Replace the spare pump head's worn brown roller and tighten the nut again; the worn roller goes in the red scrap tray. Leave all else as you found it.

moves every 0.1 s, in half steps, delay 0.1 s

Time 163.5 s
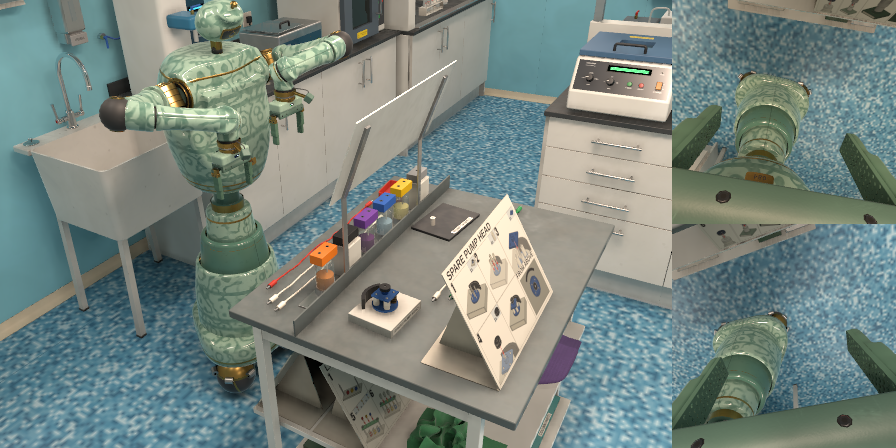C529 R414708673499600500439500420110e346638656 L453691734501600500440500420110e496632791

hold
B500499501
B500496503
B500493505
R498500500 L498500500 B500489508
B500485511
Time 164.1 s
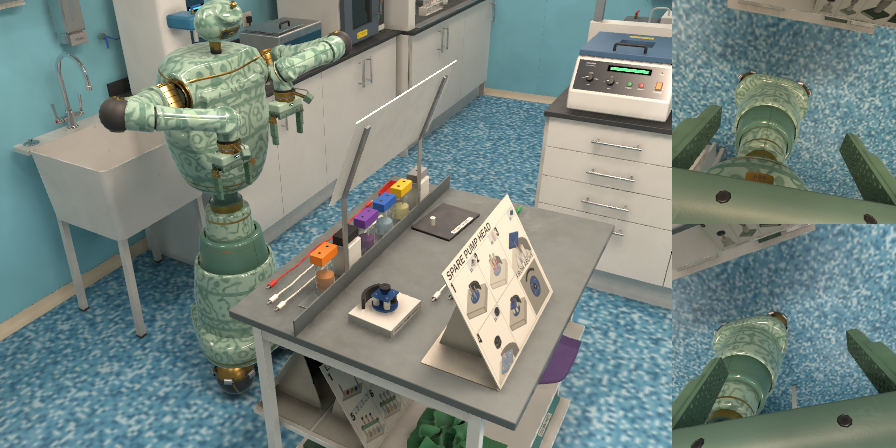C529 R414708672499600500440500420110e346638654 L452691733501600500441500419110e495632791

B499481514
B499477516
L498498500 B500474519
B500471522
B500467524
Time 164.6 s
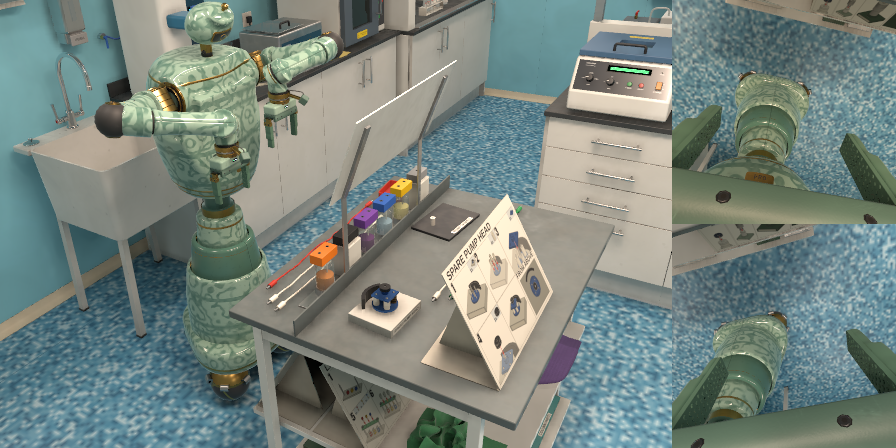C529 R414708665499600500445500416110e347638644 L448691728501600500446500416110e488632789

B500464526
B500461528
B499458531
B500456532
B500454534
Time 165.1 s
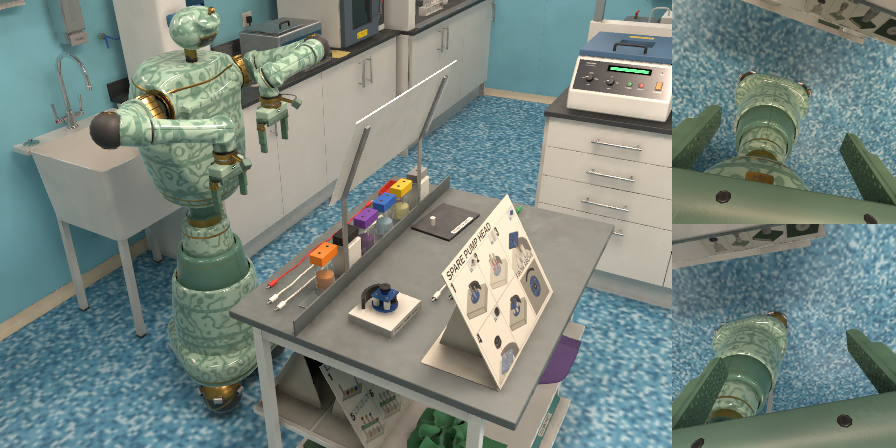C529 R415708652499600500454500411110e350638626 L442691718501600500455500411110e476632783

B500451536
B500449537
B500447538
B500446539
B500445541
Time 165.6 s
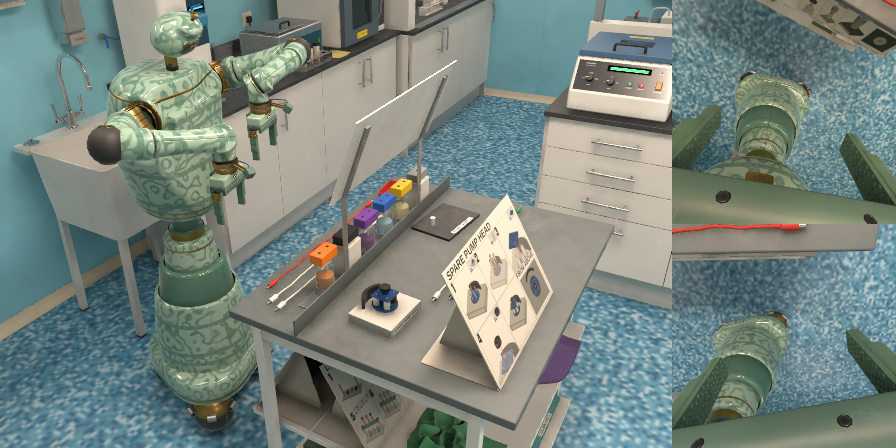C529 R417708636499600500466500406110e357638601 L436691705501600500467500406110e461632774

B501444541
B501443541
B500443541
B500443542
B500443542
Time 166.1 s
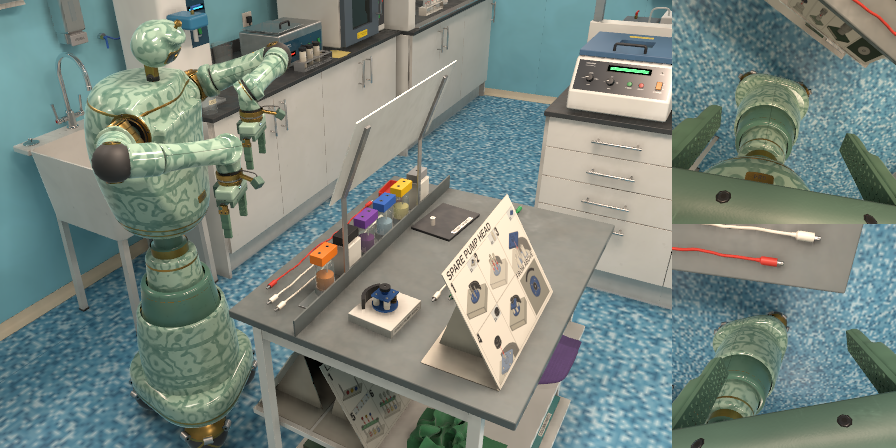C529 R423708618499600500481500402110e368638575 L431691689501600500482500402110e446632762

B501444542
B501444541
B500444540
B500446539
B500447539
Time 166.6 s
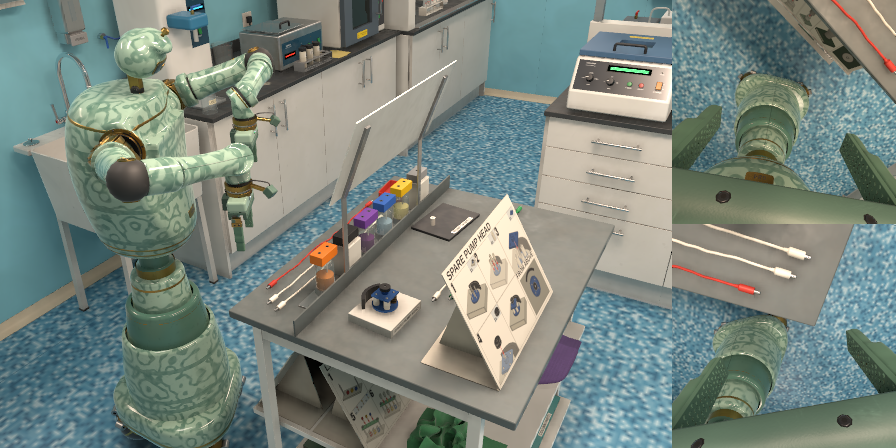C529 R431708602499600500496500400110e384638551 L428691673501600500497500400110e432632747

B500449538
B500450536
B500453534
B500456533
B500458531
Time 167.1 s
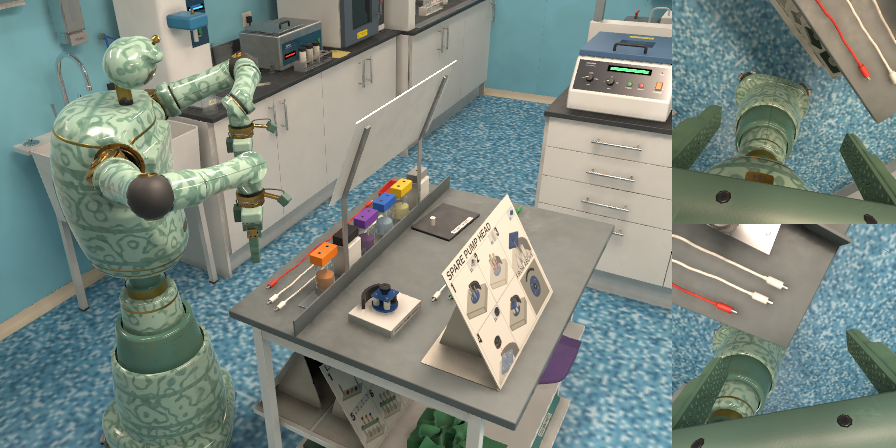C529 R441708588499600500509500400110e401638531 L428691659501600500510500400110e422632732

B500460529
B500463526
B500466524
B500470522
B500474520
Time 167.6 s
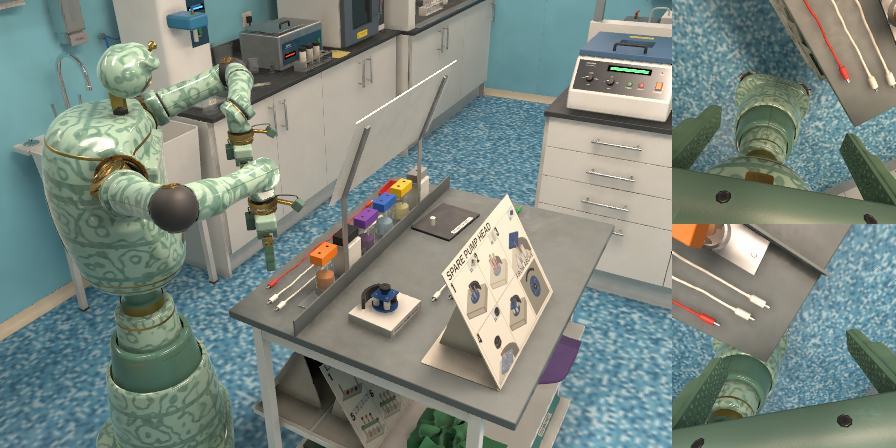C529 R449708579499600500519500402110e415638518 L429691648501600500520500402110e415632720

B499477517
B499480514
B500484512
B500488509
B500491506
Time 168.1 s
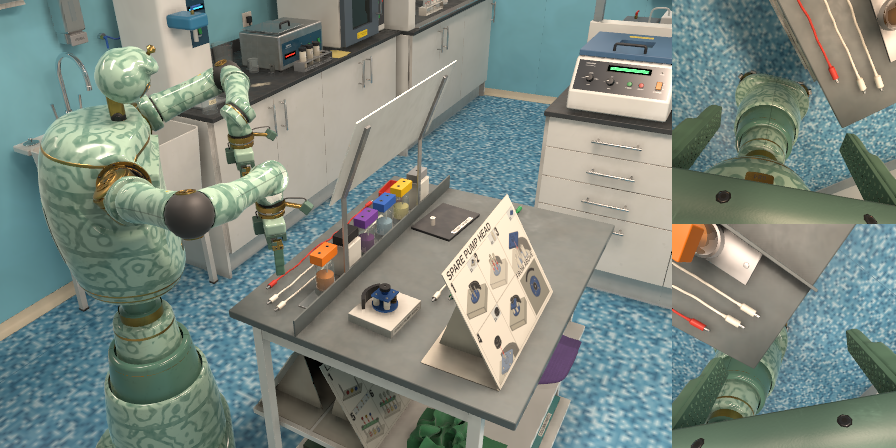C529 R454708574499600500524500403110e424638511 L430691642501600501525500403110e412632713

B500495503
hold
hold
hold
R500504500e502510500 L500504500
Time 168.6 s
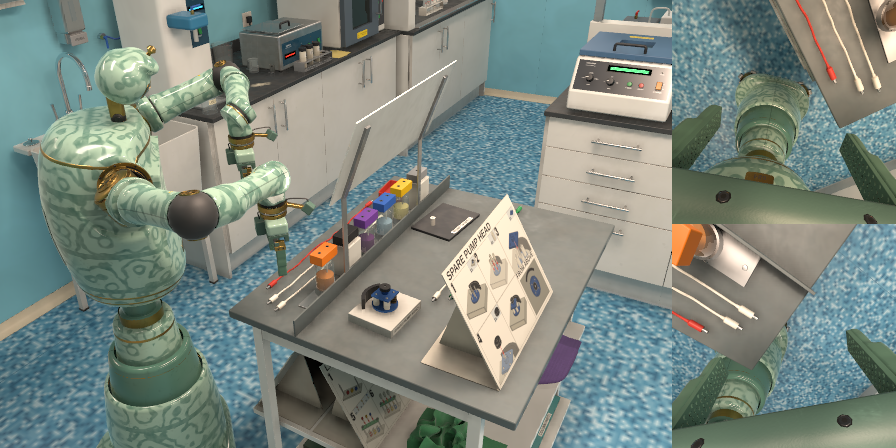C529 R454708574499600499525500403110e426638509 L431691641501600500526500403110e412632711

R500516500e505532497 L500516500e500506500
R500532500e507556495 L500532500e504518499
R500546500e509570493 L500546500e506528501
R500556500500500502500e509576493 L502554500500500502500e510538501
R500554500e509574495 L500554500e512542502
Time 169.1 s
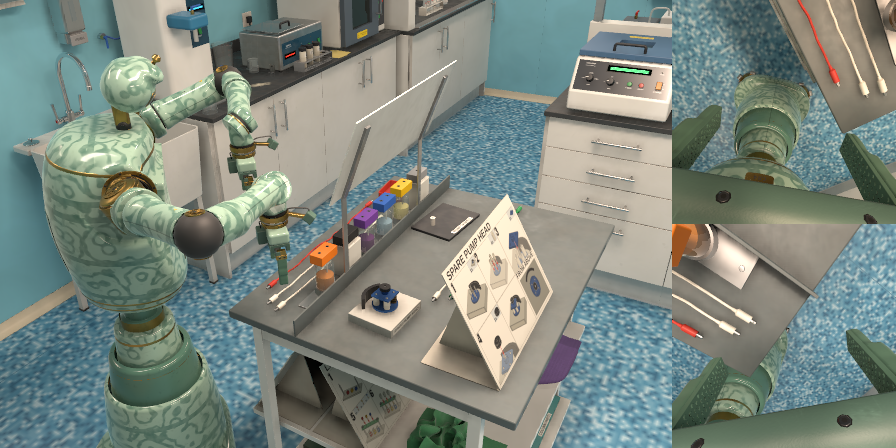C529 R454716574499600499525500403110e427648508 L431699641501600500526500403110e413636711

R500546500e507566495 L500546500e512540502
R500536500e505554495 L498536500e510534501
R498536500e505552495 L498534500e510532503
R498534500e507552497 L498534500e508530503
R498538500e507558495 L500536500e510532503
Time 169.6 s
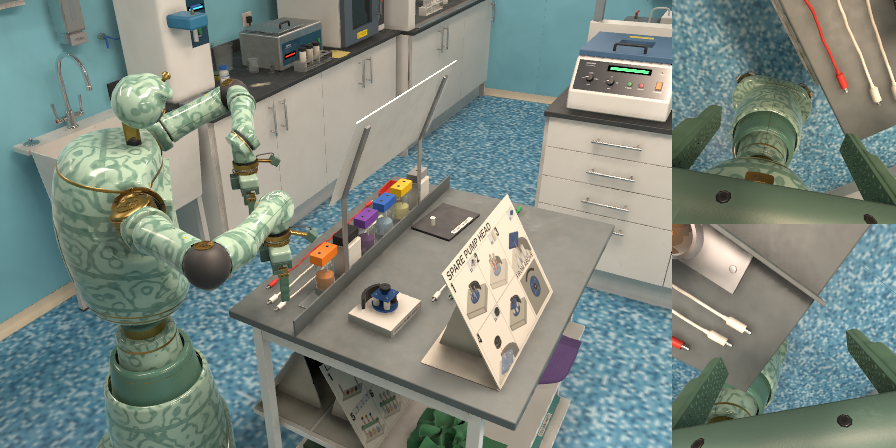C529 R455728574498600499525500403110e429665507 L431711641500600500526500403110e416646711

R498532500500500498500e505562495 L498532500e510532503
R498520500e505550497 L496520499500500498500e506520501
Re502528498 L496504499
R498498500
hold
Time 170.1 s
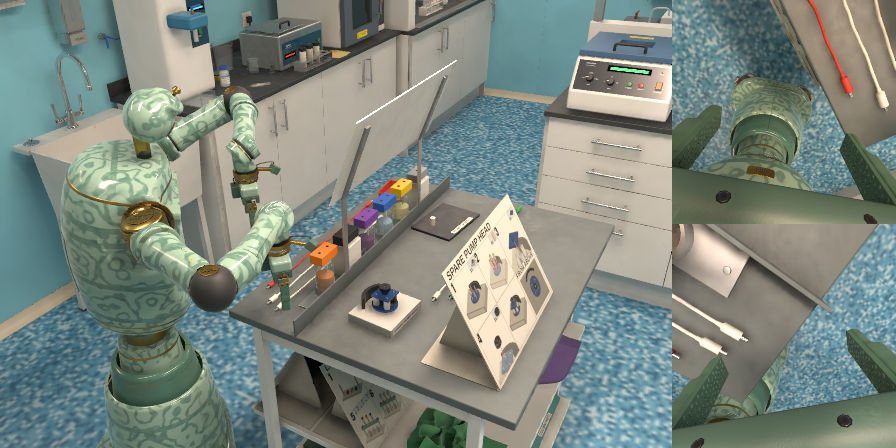C529 R455733574499600499525500403110e430678506 L431716641501600500526500403110e417652712

hold
hold
R500478498
R501454494500502500460
R508444475500514498460
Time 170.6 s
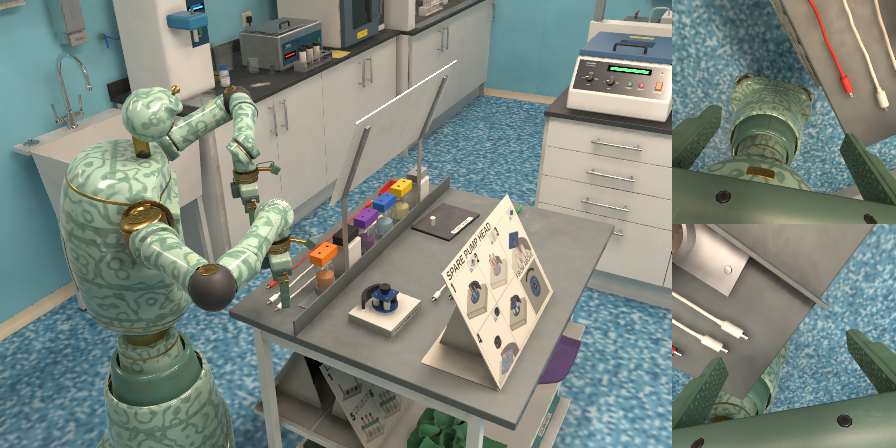C529 R454732573499600499525500403110e430677506 L431716641501600500526500403110e417651712

R517448454500532500460
R526464433502564500500
R532484420500590500464
R536496408500602500500
R539498401500604500500
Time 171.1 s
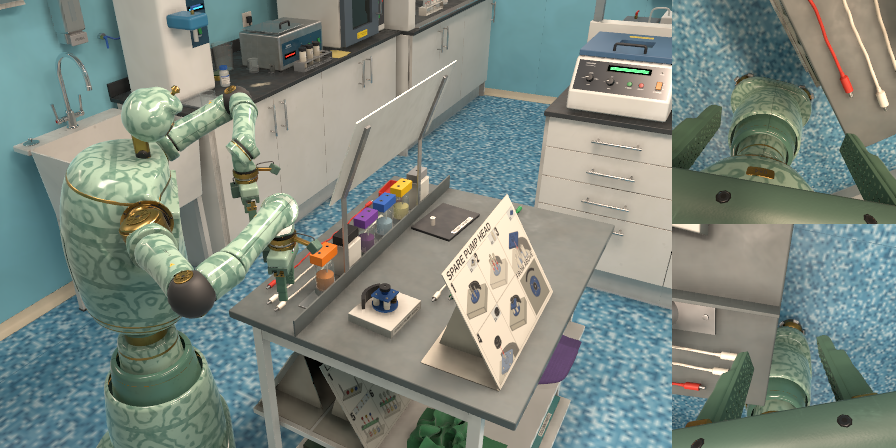C529 R461721558500600500473500404060e421676500 L431716641501600500526500403110e417651712

R539500397500604500500
R541500397498604500500
R544500403498606500500
R547500414500610500500
R550500435500612500500
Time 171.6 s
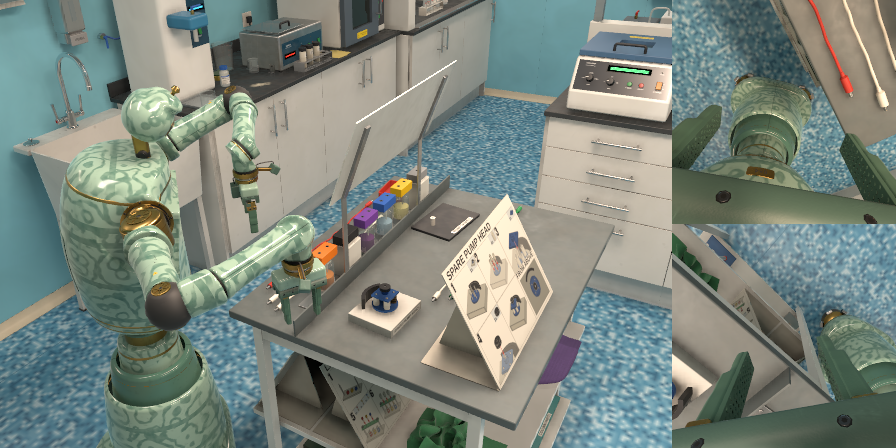C529 R471721532500600501406500466060e411679495 L431716641501600500526500403110e417651712

R551500457498614500500
R545500482498614500500
R538500500498612500500e529492512
R532500513500612500500e530490515
R531498521500610498500
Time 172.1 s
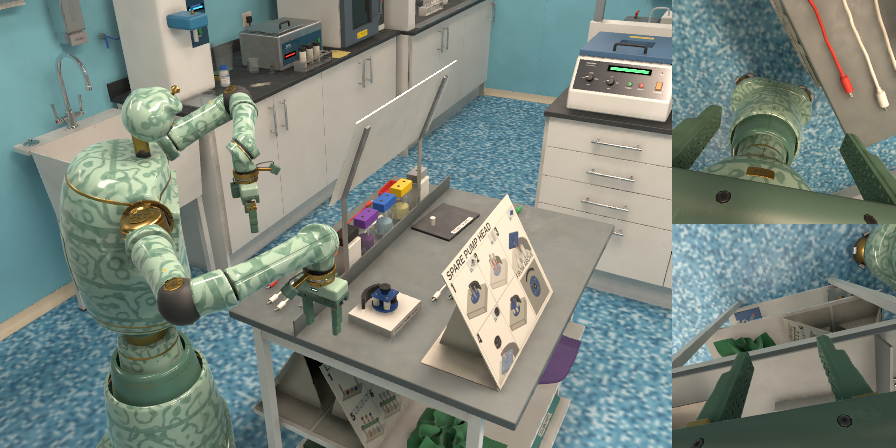C529 R483721525500600500423500563060e417679497 L431716641501600500526500403110e417651712

R532500529500612500500
R531500535500612500500
R532500545500614500500
R531498551500612500500
R534498559500612500500
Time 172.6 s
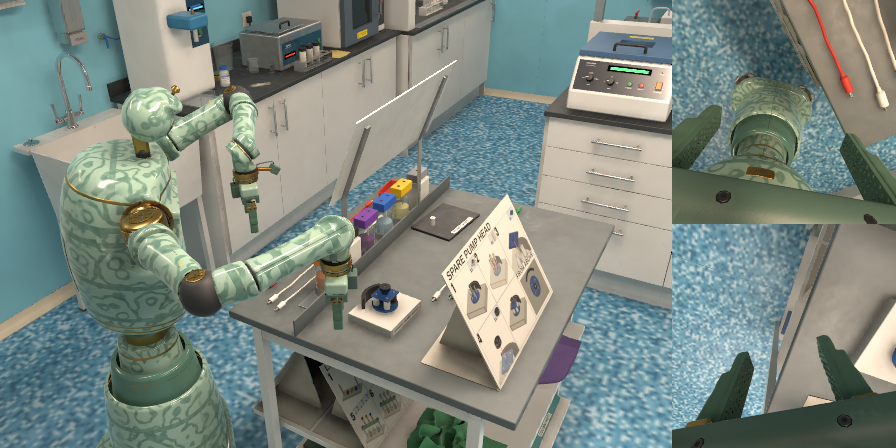C529 R491721532500600500503500600060e426678503 L431716641501600501526500403110e417651711

R533500563500612500500
R533500565502614500500
R533500563502614500500
R533498563500612500500
R533498565500612500500
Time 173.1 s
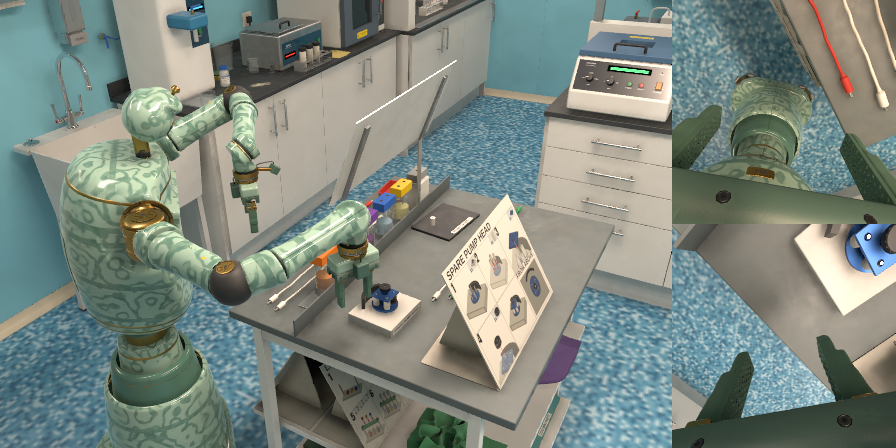C529 R501721550499600500592501540060e439680514 L431716641501600501526500403110e417651711

R533500565500612500500
R533500563500612500500e538504556
R533500563500612500500e536496558
R533498563500612500500e532490559
R533496563502610498500e530498561
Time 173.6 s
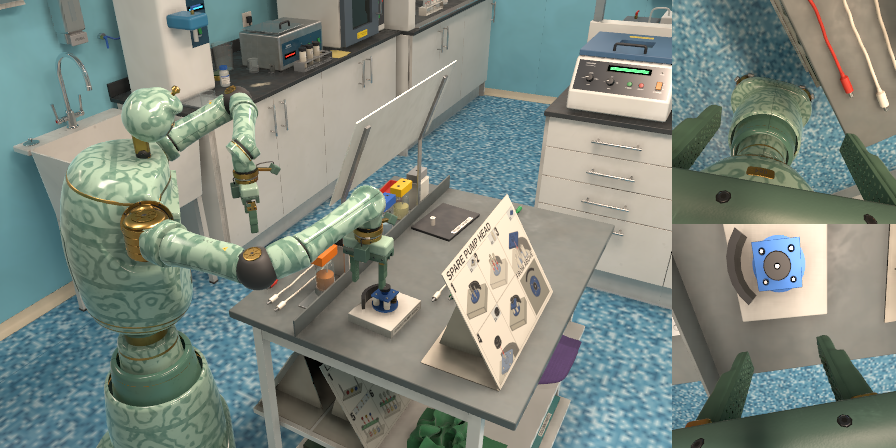C529 R510721567499600500582501443060e450681529 L431716641501600501526500403110e417651711

R530498559502602498500e529506563
R524500546500580500500e521506554
R516500531500556500500
R508498515500528498500
hold
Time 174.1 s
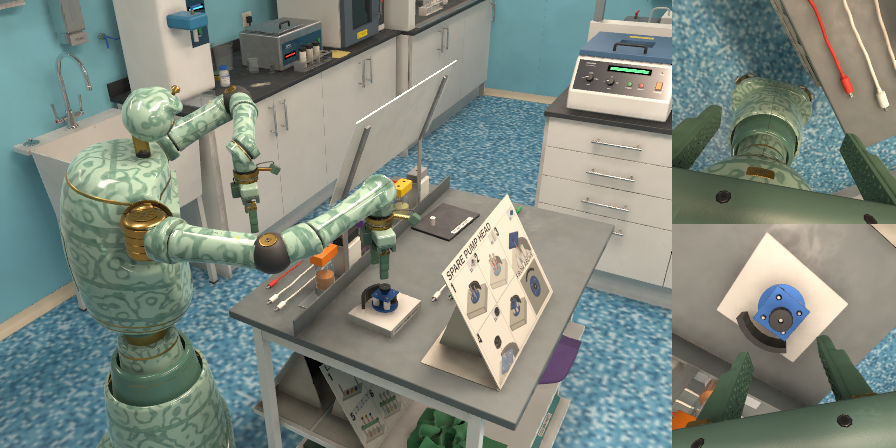C529 R516721579499600500523500403060e456681543 L431716641501600500526500403110e417651711

hold
R498500500500500500500
R500502500500500500484
R506518501500498500500
R512538502500494500500
R514552502500492500500
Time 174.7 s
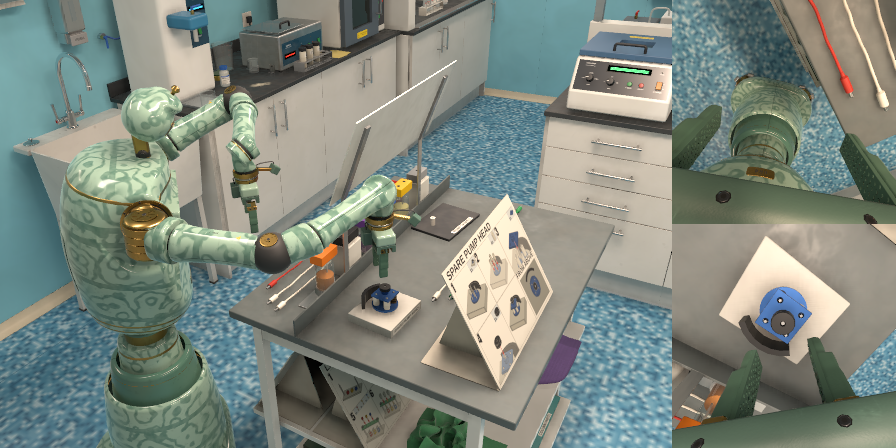C529 R517722579500600500522500402044e456682544 L431716641501600500526500403110e417651712

R512554502500494500500
R506548501
R502538500
R500522500
hold
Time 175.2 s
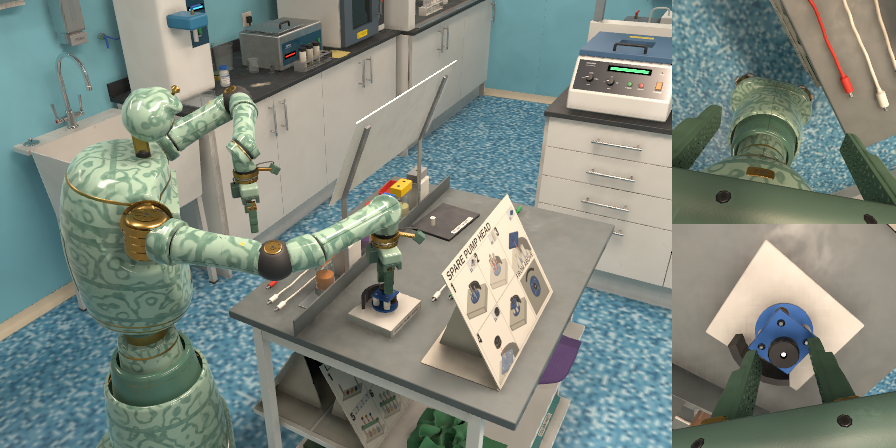C529 R520735580499600500526500403044e457689547 L431716641501600500526500403110e417651712

hold
hold
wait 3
R498496500
hold
hold
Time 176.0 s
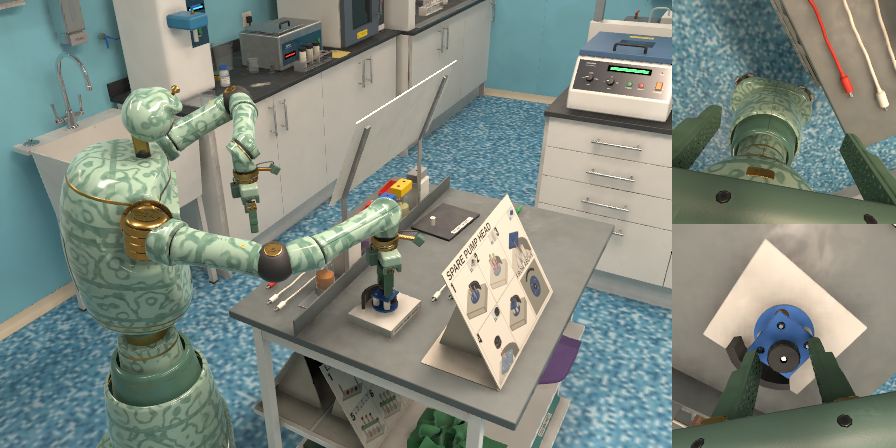C529 R520736580500600500526500403044e456690547 L431716641501600500526500403110e417651712

hold
R500500500498500500478
hold
hold
hold
R498498500500472500500
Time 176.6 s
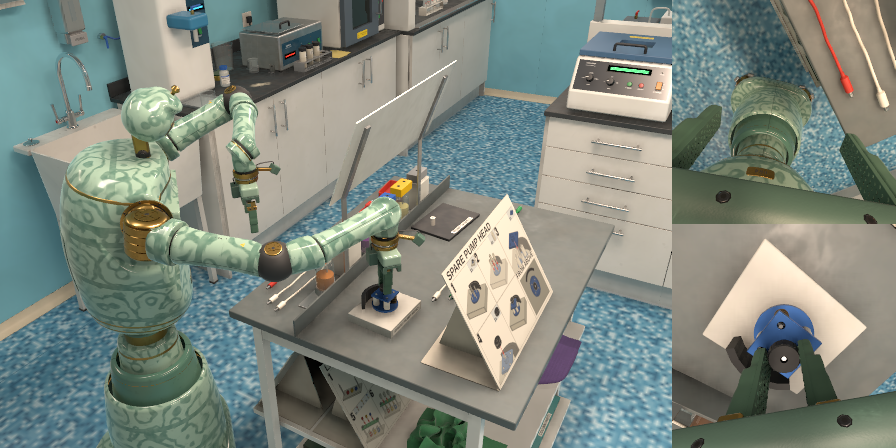C529 R520736580499600499526499403027e457689547 L431716641501600500526500403110e417651712

R500498500500426500500
R500498500500392500500
R500498500500382500500
R500498500500380500500
R500498500500380500500
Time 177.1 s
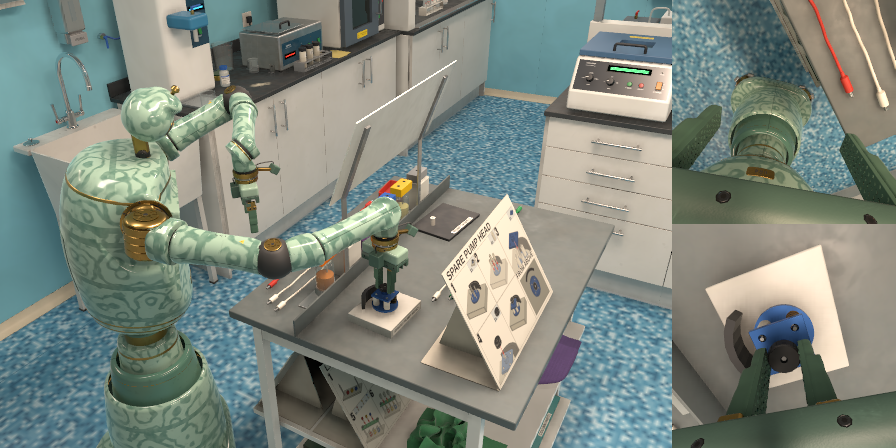C529 R520736580499600499573500432027e457687546 L431716641501600500526500403110e417651712

R500498500500380500500
R500498500500380500500
R500498500500380498500
R500498500500380498500
R500498500500380498500
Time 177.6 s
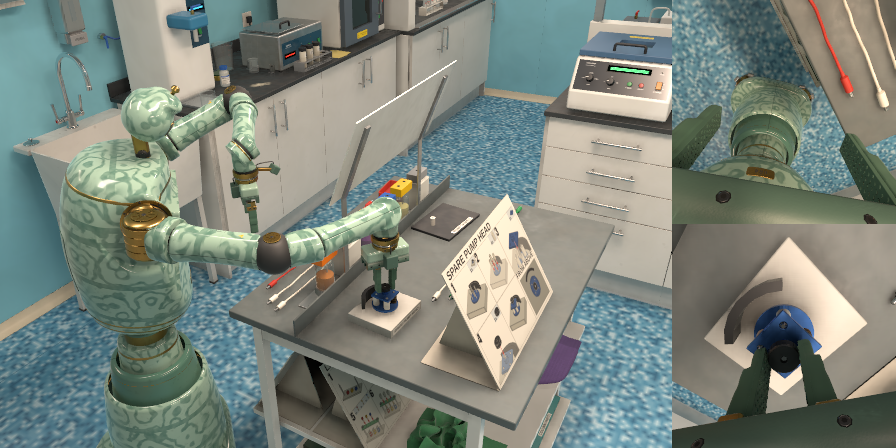C529 R520736580499600499590501544027e457683546 L431716641501600500526500403110e417651712

R500498500500380498500
R500498500500378498500
R500498500500378498500
R500498500500380498500
R500496500500380500500
